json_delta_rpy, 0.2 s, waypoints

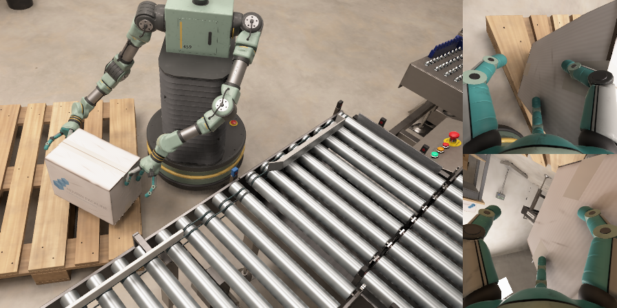R 350 -592 376, 98 -9 -18, 10 99 4, 133, tips 0 -75 146, 63 37 147, -63 42 146. L 524 -213 393, 39 -53 -75, 40 -63 66, 99, tips 0 48 147, 57 -33 147, -46 -36 148. Camera 1605 126 1788, -69 3 -73, -5 99 9

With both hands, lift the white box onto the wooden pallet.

{"right": {"position": {"x": 11.0, "y": 12.1, "z": 1.7}, "rotation": {"roll": 0.7, "pitch": -1.3, "yaw": 0.7}, "grip": 1.00, "thumb": {"thumb_x": 0.0, "thumb_y": 0.1, "thumb_z": 0.0}, "index": {"index_x": -7.3, "index_y": 16.7, "index_z": -2.2}, "middle": {"middle_x": -14.9, "middle_y": 21.7, "middle_z": -11.8}}, "left": {"position": {"x": -15.4, "y": -21.4, "z": 3.2}, "rotation": {"roll": -1.0, "pitch": -0.4, "yaw": -3.0}, "grip": 0.84, "thumb": {"thumb_x": 0.0, "thumb_y": 19.5, "thumb_z": -0.9}, "index": {"index_x": 0.9, "index_y": -0.6, "index_z": 0.0}, "middle": {"middle_x": -10.9, "middle_y": 3.3, "middle_z": -0.7}}}
